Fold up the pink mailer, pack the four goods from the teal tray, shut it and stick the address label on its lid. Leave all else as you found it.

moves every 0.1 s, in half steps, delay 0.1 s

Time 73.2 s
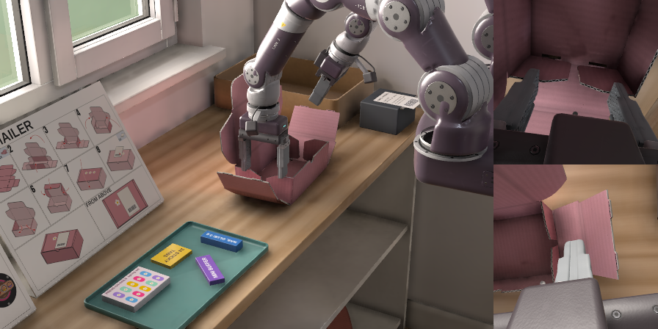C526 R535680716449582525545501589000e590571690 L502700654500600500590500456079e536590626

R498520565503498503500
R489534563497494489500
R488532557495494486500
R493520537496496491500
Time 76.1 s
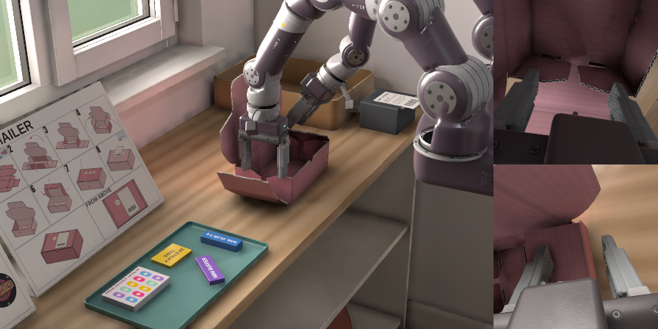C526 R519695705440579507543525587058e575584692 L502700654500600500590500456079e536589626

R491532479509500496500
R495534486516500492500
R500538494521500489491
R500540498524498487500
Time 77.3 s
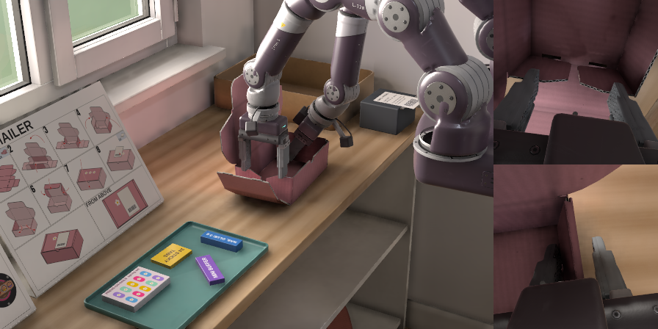C526 R519711705452581534543488590037e564598682 L502700654500600501590500456079e536589626

R505502505500502498491
hold
R503500505502500500491
hold
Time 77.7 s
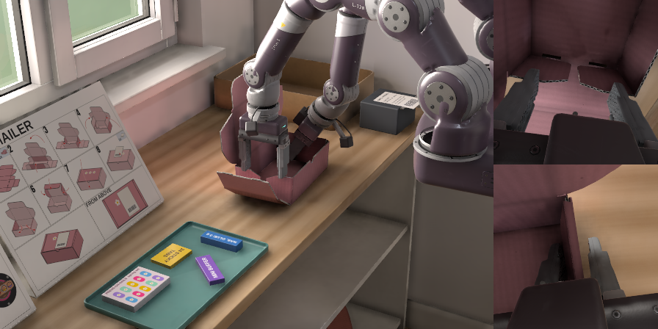C526 R519712705453582534543488589022e564598682 L502700654500600501590500456079e536589626

R500498506502500500491
hold
hold
R500500506504500501492
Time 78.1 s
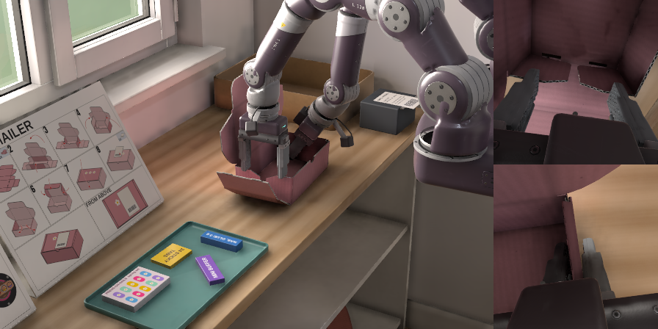C526 R519712705453582533543489589017e564598682 L502700654500600500590500456079e536590626

hold
R501500504504502501493
hold
R501500504506500500492
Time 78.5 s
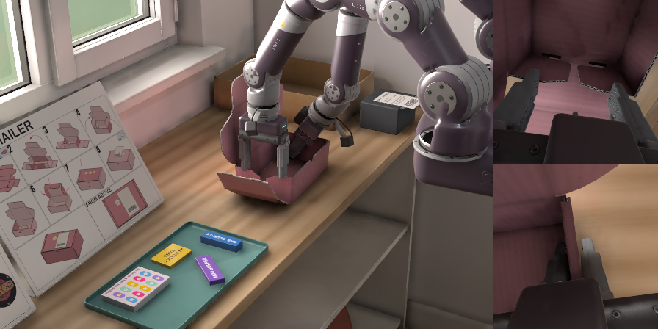C526 R519711705453582532544490589016e564598683 L501700654500600500590500456079e536590626

R501500504506500500500
hold
hold
R500504506506500500507
R500508506
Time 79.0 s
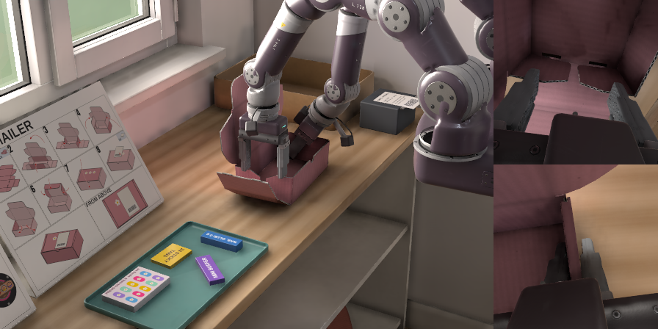C526 R519711705453582532543490590016e564598683 L501700654500600500590500456079e536590626

R501512504
R501514504
R501520504
R501526504
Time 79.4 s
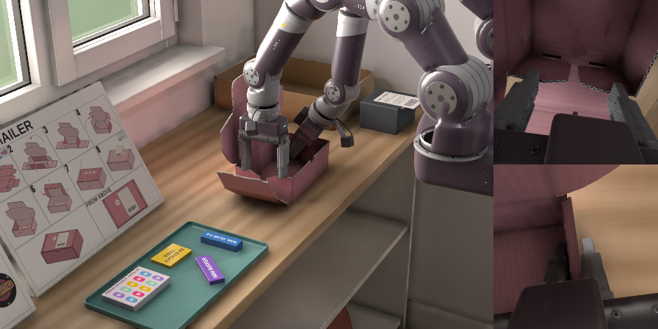C526 R519712705452582532543489590017e564599683 L502700654500600500590500456079e536590626

R501526504504502499507
hold
hold
hold
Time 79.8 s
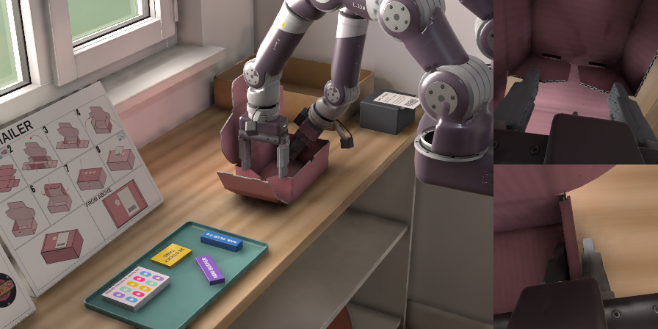C526 R519712705453582533544489589017e563599683 L502700654500600500590500456079e536590626

hold
hold
hold
hold
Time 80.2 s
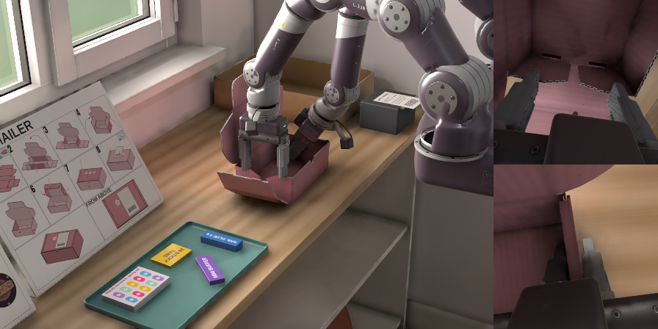C526 R519713705453582533544489589018e563600683 L502700654500600500590500456079e536590626

hold
R500512502499500504500 L505510495
R498504501495500505500 L506494493498498500495
R498502501 L509468488500486500500
R500502502499498504507 L510444486501468502487
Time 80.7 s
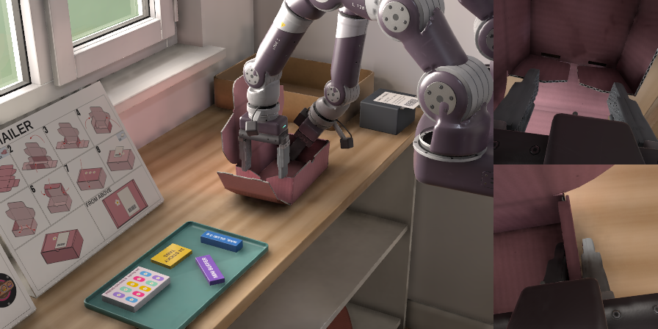C526 R519713705453583530544493589016e564599684 L502699653501600500590499457074e537587625

L506450483503444503500
R502502500501500502507 L499472485504424501486
L497486487504414499500
L497488489504414499487
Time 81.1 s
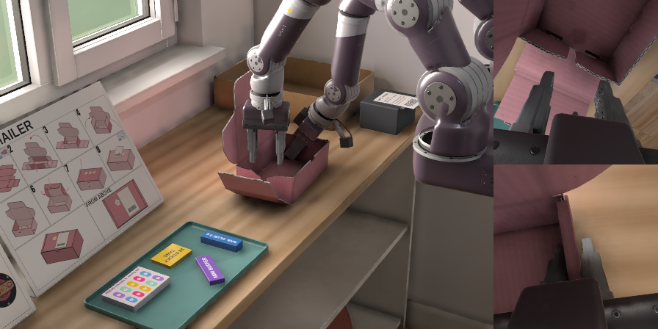C526 R519713705452583530544494589016e564599684 L503691650499600503600501500047e540581621

L497488487504414501500
L495486486504412501486
L495488488504412501500
L493486486505418503493
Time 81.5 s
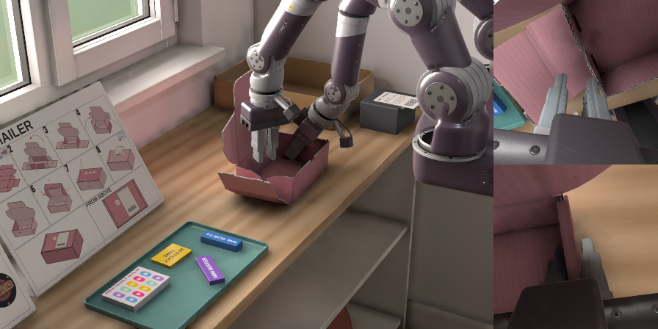C526 R519713705452583530544494589016e564599684 L502688647496600504581501559020e541578618

L487482478518442519500
L479478468530470538495
L476476463533486549500
L474474463533490551494
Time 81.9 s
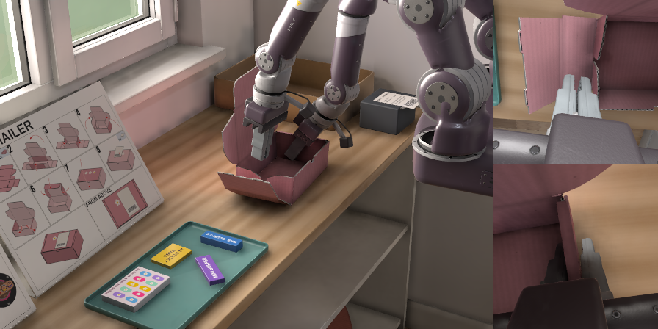C526 R519713705452583530544494589016e564599684 L498685642476596516554500584006e547572610

L476474465531490551500
R502502500503498503507 L472478462529488548500
L462500464514490528500
L450522467499494504500
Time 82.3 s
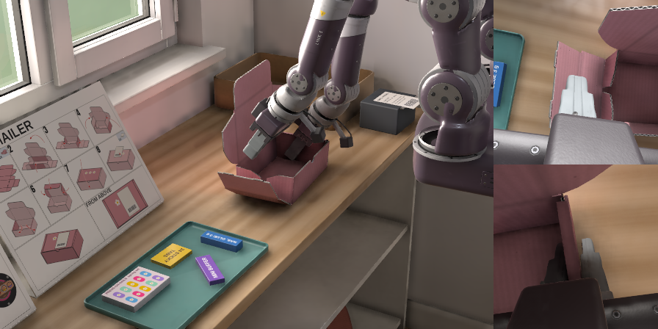C526 R519713705452582530544494590016e564599684 L492680635444577531548499588000e548573604

L442534469493494488500
L446534470493494486500
R501502502503500503500 L468520480494496492500
L490506489
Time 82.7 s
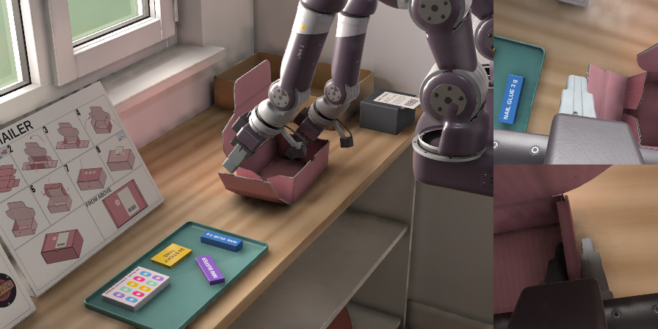C526 R519713705452583529544494590016e565599684 L481687628448582526544499590000e540578603

hold
L502500500
L501504502
L507528506
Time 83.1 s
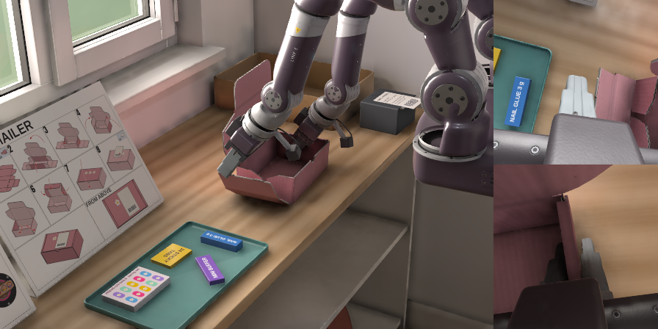C526 R519713705452583529544494590016e564599684 L480687628448582525544500590000e539578603

L512546509
L517530523
L522498536
L524480543502500499500
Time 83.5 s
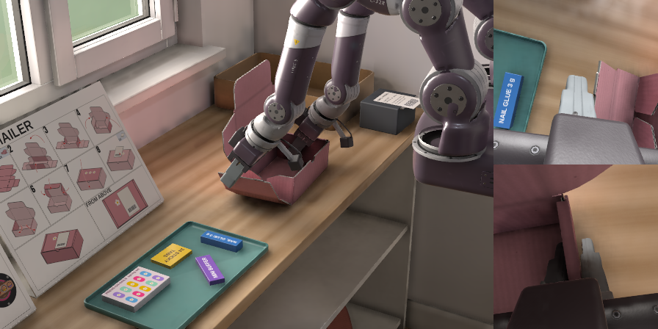C526 R519713705452583529544494590016e564599684 L483693631448582525544500590000e539582607

L525478547505500497510
L525482549507500496506
L526484552512500493508
L526494554521500491500
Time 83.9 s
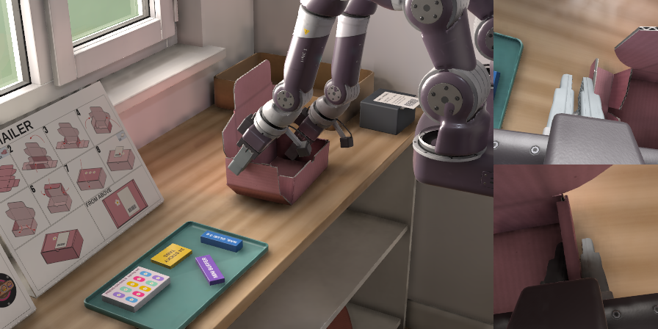C526 R519713705452583529544494590016e564599684 L488689641450582528543496590002e543579611

L526506552528500488540
L527518550526502488536
L525524547519502490516
L523530541
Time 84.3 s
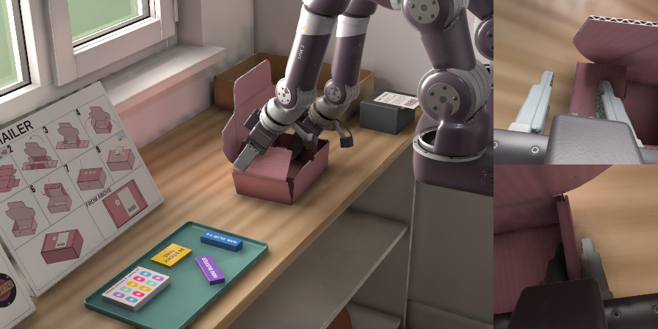C526 R519713705452583530544494590016e564599684 L492691652456580541542478588058e541582614

L521534532
L517534525498500501500
L514532518493500502500
L508534510484502506500
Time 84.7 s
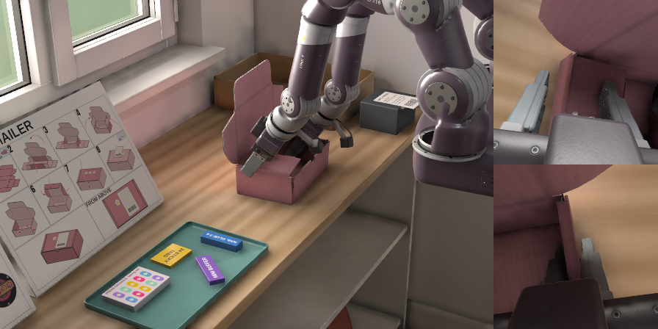C526 R519713705452583530544494590016e564599684 L496698658456579542542476588058e541588620

R500502500 L505538505477502511491
L502538500474500512500
L501540496477500511493
L501540494484500508500
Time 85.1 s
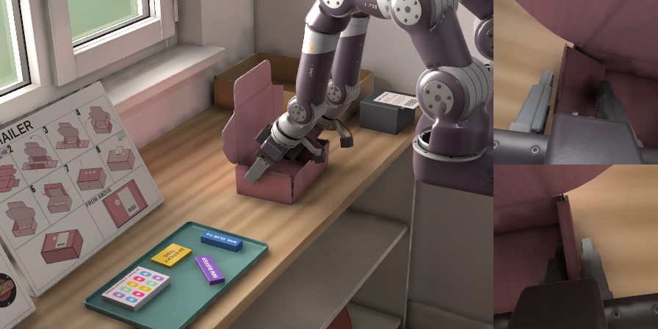C526 R519713705452583529544494590016e564599684 L496705660451582530543493590042e542594628

L500538492486500507497
L495524486481500510500
L491510477477500511496
L493504480484500508500
